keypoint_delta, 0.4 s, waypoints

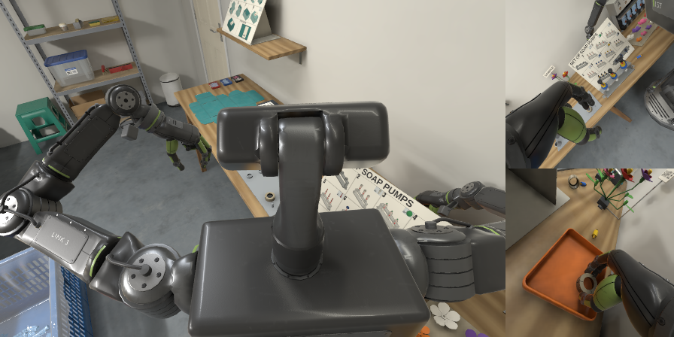R 537 827 643, 0 100 0, -45 0 89, 34, tips 15 24 124, 23 73 126, 6 73 125, -10 43 56, -22 42 51. L -200 443 558, 0 100 0, -98 0 -19, 41, tips 15 -19 124, 23 -75 126, 7 -75 126, -10 -41 66, -21 -39 59. Base. Camera 849, -6 65 76, 100 9 0

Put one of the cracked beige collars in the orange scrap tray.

R500504500494500513507500487t501522494i499489498m500490497r500500500l501499500 L499500500505500500496500499t500500500i500500500m500500500r500500500l500500500 B500500500
